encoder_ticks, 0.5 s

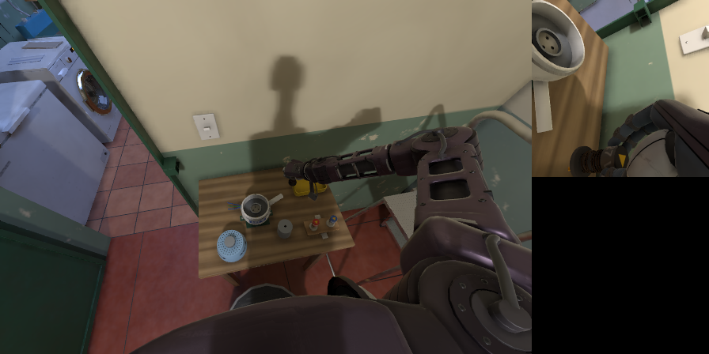R joints 76 51 -124 93 2 -19 55, 515 -217 174, 33 -24 -91, 59 81 0, 18, tips 12 24 104, 20 54 106, 5 55 105, -9 36 47, -18 35 43. Torso joints 926. Base. Head -13 56. Camera 121 -19 796, 55 -12 -82, -22 -98 0
2910,2623,633,3110,2066,1830,2674,18,12,24,104,20,54,106,5,55,105,-9,36,47,-18,35,43,926,0,0,2048,1903,2680

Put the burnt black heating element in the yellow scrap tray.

2736,2594,780,2839,2023,1893,2760,3,17,58,87,17,34,98,4,40,98,-9,36,47,-18,36,43,927,0,0,2048,1904,2679
